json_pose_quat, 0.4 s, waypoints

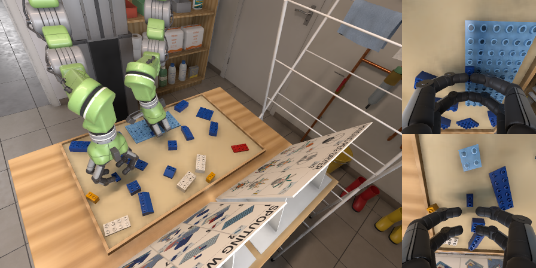R 560 -217 893, 11 2 -99, -12 99 0, 22, tips 18 -19 131, 18 19 130, -18 19 130, -18 -19 130. L 442 -6 865, 0 25 -97, -100 1 0, 1, tips 18 9 130, 18 -8 130, -18 -5 130, -18 6 130. Base. Camera 933 -294 1448, -48 51 -71, 61 78 15
{"right": {"position": [0.560, -0.217, 0.893], "rotation": [0.054, -0.060, 0.997, 0.005], "gripper": 0.022, "thumb": [0.018, -0.019, 0.131], "index": [0.018, 0.019, 0.130], "middle": [-0.018, 0.019, 0.130], "ring": [-0.018, -0.019, 0.130]}, "left": {"position": [0.442, -0.006, 0.865], "rotation": [0.088, -0.700, 0.704, 0.088], "gripper": 0.001, "thumb": [0.018, 0.009, 0.130], "index": [0.018, -0.008, 0.130], "middle": [-0.018, -0.005, 0.130], "ring": [-0.018, 0.006, 0.130]}, "base": [0.000, 0.000, 0.000]}

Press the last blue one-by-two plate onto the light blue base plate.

{"right": {"index": [0.018, 0.019, 0.131], "middle": [-0.018, 0.019, 0.131], "ring": [-0.018, -0.019, 0.131]}, "left": {"position": [0.442, -0.006, 0.853], "rotation": [0.088, -0.699, 0.704, 0.088], "gripper": 0.000, "thumb": [0.018, 0.006, 0.128], "index": [0.018, -0.003, 0.127], "middle": [-0.018, 0.000, 0.127], "ring": [-0.018, 0.001, 0.127]}}
